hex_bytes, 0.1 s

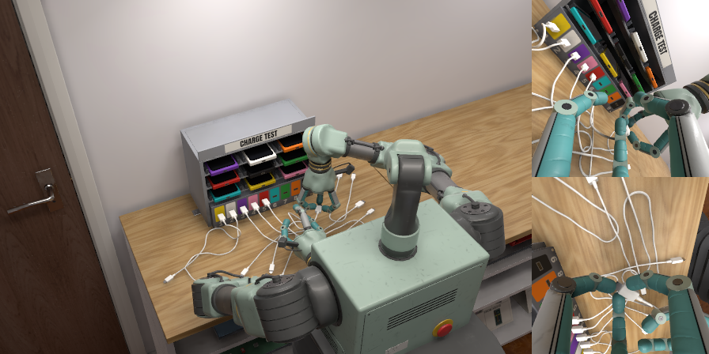R 108 1167 1200, 0 100 -1, -20 -1 -98, 16, tips 0 -15 131, 17 7 132, -13 5 132. L 44 1133 1130, -29 0 96, 0 -100 0, 43, tips 0 30 147, 26 -15 147, -26 -15 147. Base. Camera 1253, -2 66 75, 100 3 0

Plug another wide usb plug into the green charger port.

7DC7C47EB80E8076D0FF080080080080080080080080080074C7B8816800800800B0D800800800800800800800800800800800800
